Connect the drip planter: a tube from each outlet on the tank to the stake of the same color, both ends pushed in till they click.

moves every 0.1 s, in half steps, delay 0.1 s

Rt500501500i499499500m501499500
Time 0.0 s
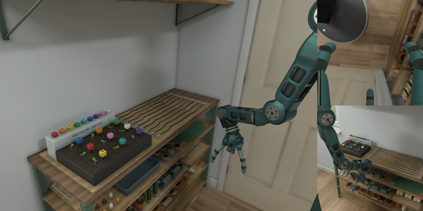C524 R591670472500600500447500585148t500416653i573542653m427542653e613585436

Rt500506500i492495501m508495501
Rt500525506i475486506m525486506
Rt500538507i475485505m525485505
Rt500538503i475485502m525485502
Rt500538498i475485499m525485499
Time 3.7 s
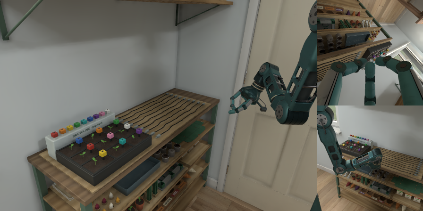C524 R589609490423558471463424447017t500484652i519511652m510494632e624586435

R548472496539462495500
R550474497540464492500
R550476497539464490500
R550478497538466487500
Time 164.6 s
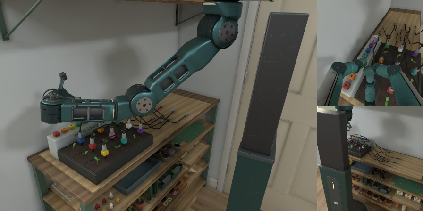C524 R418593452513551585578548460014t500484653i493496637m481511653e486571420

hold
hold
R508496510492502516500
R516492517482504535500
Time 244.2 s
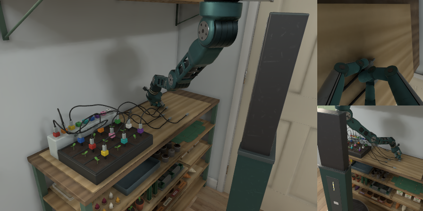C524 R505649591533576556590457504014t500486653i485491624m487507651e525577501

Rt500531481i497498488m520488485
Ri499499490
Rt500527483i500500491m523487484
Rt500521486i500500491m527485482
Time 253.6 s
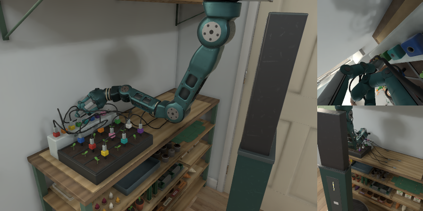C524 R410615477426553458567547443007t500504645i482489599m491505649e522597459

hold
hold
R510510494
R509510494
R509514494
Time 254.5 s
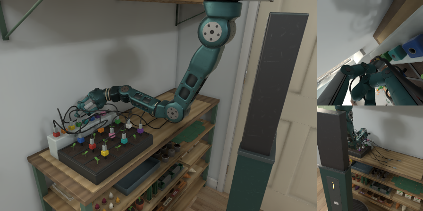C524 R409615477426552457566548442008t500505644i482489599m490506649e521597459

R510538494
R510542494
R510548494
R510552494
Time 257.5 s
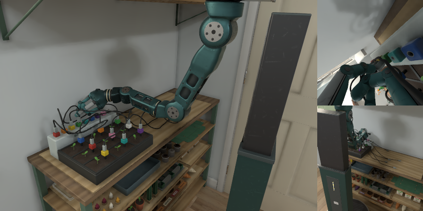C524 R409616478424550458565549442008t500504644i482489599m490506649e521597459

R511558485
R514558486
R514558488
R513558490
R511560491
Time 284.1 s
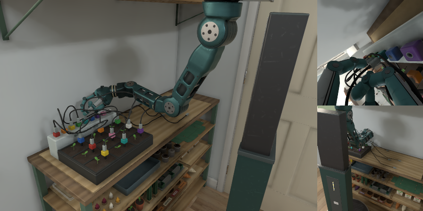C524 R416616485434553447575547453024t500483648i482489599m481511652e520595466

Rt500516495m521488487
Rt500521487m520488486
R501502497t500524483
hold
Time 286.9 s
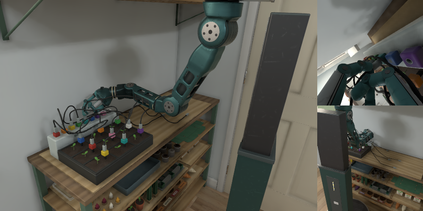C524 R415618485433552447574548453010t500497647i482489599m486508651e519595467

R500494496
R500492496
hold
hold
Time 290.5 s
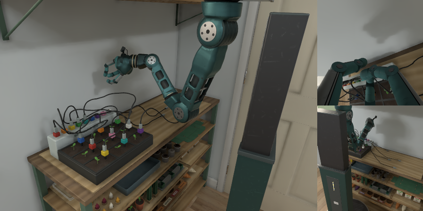C524 R440580513427562529567574511017t500484653i489494632m481511652e530599462

R538494593547516472500
R539510590542514466500
R537530586537512459500
R533548580530508453500
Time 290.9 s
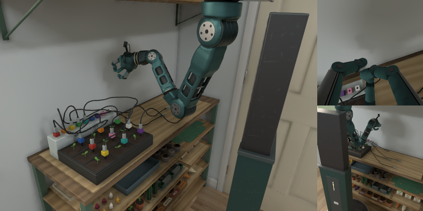C524 R449579534444559557581553525017t500484653i489494632m481511652e528597467

R526566569523502450500
R522580558516498450500
R516590545510494451500
R512596534504492451500
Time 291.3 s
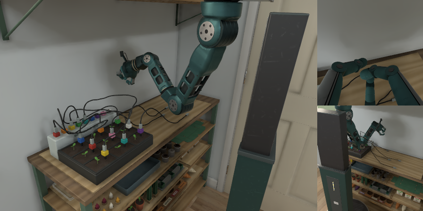C524 R456595551470564571595511530017t500484653i489494632m481511652e526595471

R507600523498488453500
R504602516494486455500
R502602510490486459500
R500604506490486465500
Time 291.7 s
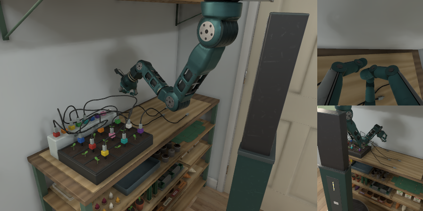C524 R458617556487572568590479539017t500484653i489494632m481511652e522593475

R501602502493490477500
R500598500495496489500
R500582500
R499562498
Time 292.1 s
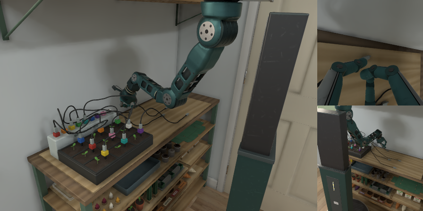C524 R458636556494577564583468545017t500484653i489494632m481511652e519591477

R501532497
hold
R500500500
hold
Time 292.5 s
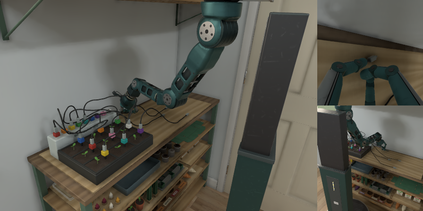C524 R458644556494577564584469545017t500484653i489494632m481511652e519591477

hold
R503498514490506508500
R507500527481514516500
R510500539472518522500
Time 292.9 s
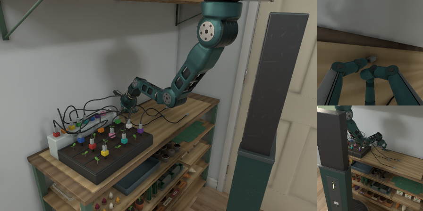C524 R458644557494578562585471545017t500484653i489494632m481511652e519590478

R511502539471520525500
R508506529478516520500
R502514514486510512500
R496518502493504505500
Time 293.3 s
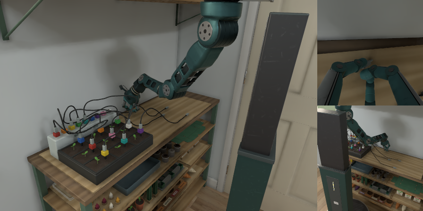C524 R460646564487588547593494536017t500484653i489494632m481511652e519585488

R496522495
R496516495
hold
Rm499501501
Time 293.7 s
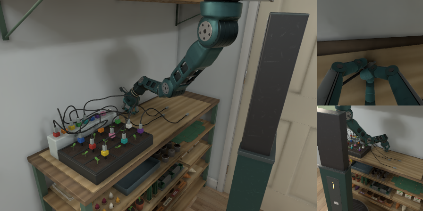C524 R459649564487588545594496535017t500484653i489494632m482510652e518583490

Rm498501502
hold
Rm497502503
hold
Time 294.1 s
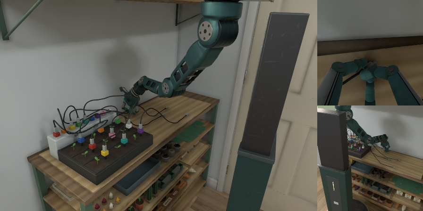C524 R459649564487588545594496535017t500484653i489494632m482510653e518583490

Rm496503502
Rm495503501
hold
R501502502m494504500
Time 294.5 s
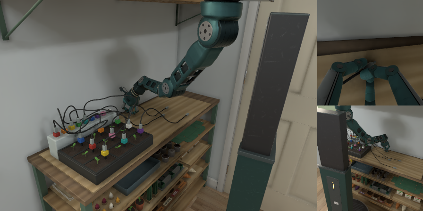C524 R459649564487588545594496535017t500484653i489494632m482511653e518583490

R500498500
hold
Rm497502501
Rm501500501
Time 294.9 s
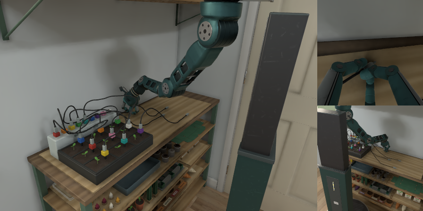C524 R459649564487588545594496535019t500484653i489494632m478513652e518583490

Rm504498501
Rm506497501
Rt500517494i495497489m501500500
Rt500519493i491495485m509495499
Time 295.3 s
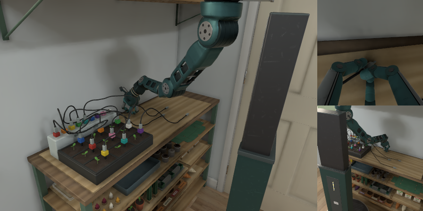C524 R459649564487588545594496535016t500485653i489494632m482510653e518583490

Rt500517492i492496485m521488487
Rt500519489i496497487m522487487
Rt500522485i498499490
R501500502t500525481i500500491
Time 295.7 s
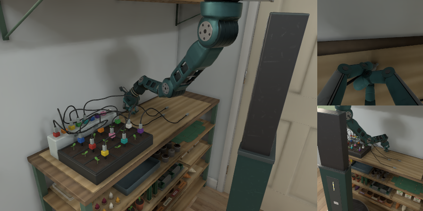C524 R459649564487588545594496535015t500497649i481489615m481511654e518583490

R502502499498500501500t500523480i500500491
Rt500516485i501500491
Rt500508492i500500492
hold
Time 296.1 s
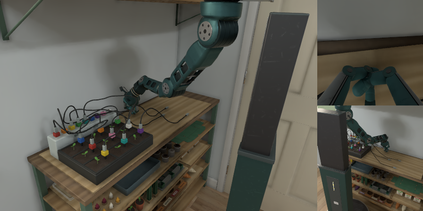C524 R459649564487589544594497535020t500512637i482490605m481511653e518583490

hold
hold
hold
hold
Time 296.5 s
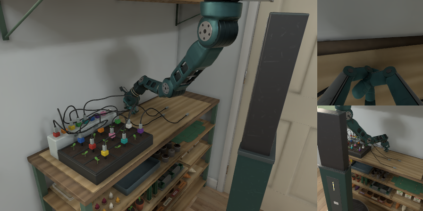C524 R459649564486589544594497535020t500515634i483490601m482510653e518583490

Rt500491509i500500509m501499498
Rt500470520i503502513m489506500
Rt500468520i503502513m488507499
Rt500468514i503502512m488507498
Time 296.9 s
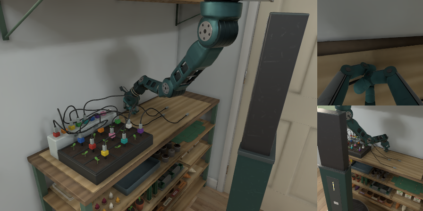C524 R459648564486588545594497535016t500497649i484491611m477513652e518583490

Rt500481505i502501510m490506500
Rt500496500i502501509m494504502
Rt500505498i502501509m501499504
Rt500508498i503502509m510494503
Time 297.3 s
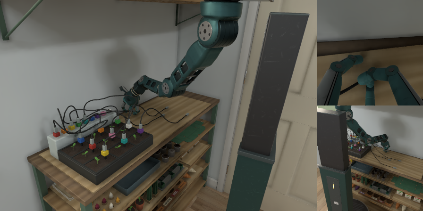C524 R459648564486588545594497535033t500474656i486492622m472516651e518583490

Rt500505498i502501507m510494502
Rm510494502
Rm508495501
Rt500499501i501501502m503498500
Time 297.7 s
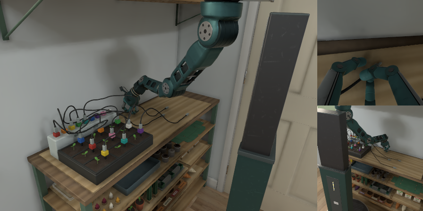C524 R459648564487589544594497535018t500482654i488493631m482510655e518583490

Ri502501503m497502497
Ri503502504m490506498
Ri504502504m490506498
R506496498i502501502m490506497
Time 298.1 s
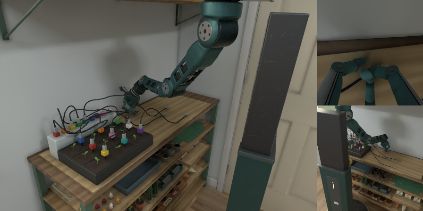C524 R459649564487589544594497535020t500481655i489494632m480512653e518583490

R513492490i500500499m490506498
R519494488m494504500
R522498485t500501499i498499498m503499502
R521500483t500502499m507496502
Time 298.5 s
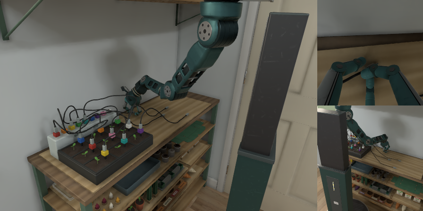C524 R462648562487589545594497535028t500481655i491495633m469518651e521586487

R519500484t500502499
R513500490t500502499
Rt500501499m502499500
R502500499
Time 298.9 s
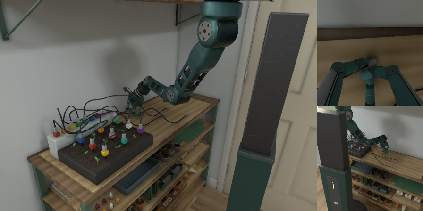C524 R466648559486588545594497535022t500483653i489494632m476514653e524589483

hold
hold
Rt500493500i494497489m487508500
hold
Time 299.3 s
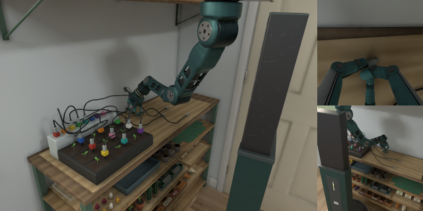C524 R466648559486589545594497535022t500483653i489494631m476514653e524589483

Ri495497489
Ri498499491m490506500
Rm488507500
Rm486508499
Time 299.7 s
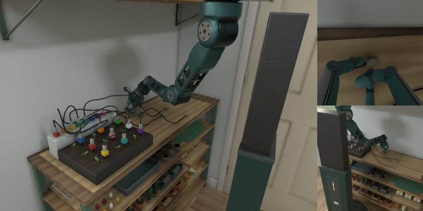C524 R466647559486588545594497535039t500477653i483490617m465520652e524589483

Rt500503498m485509500
Rt500504496m487508501
Rt500504496m491505503
Rt500503497m497502504
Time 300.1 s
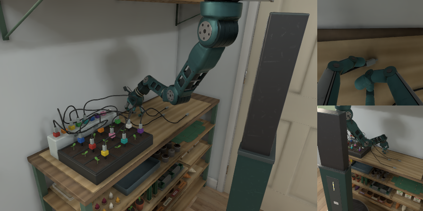C524 R465647559486588545594497535042t500479651i483490615m460523651e524589483

Rt500503498m501500504
Rm503498504
R500508500502500499500t500501499m504498502
R496494502507502495500m504498500
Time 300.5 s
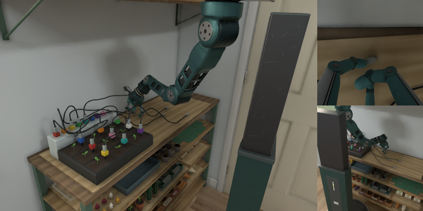C524 R466646559487589544594497534037t500483647i483490615m463521655e524589483

R494482500511506489500m503498498
R490484496520510479500m500500497
R489496489525514472500m498501498
R490502487526514474500m497502499
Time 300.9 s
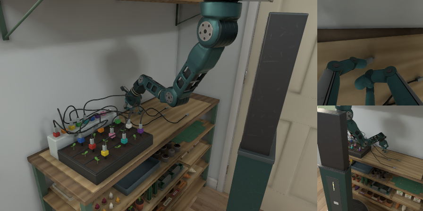C524 R465644559497586551594486530034t500483647i483490615m466519653e522590480

R492504490520510479500
R494504496511506489500
hold
R501500502
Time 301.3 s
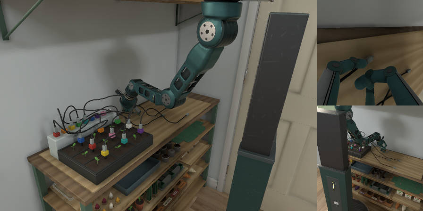C524 R464644557513577563593468519036t500483647i483490615m464521652e518590476

hold
hold
hold
Rt500507500i505503512m514492501
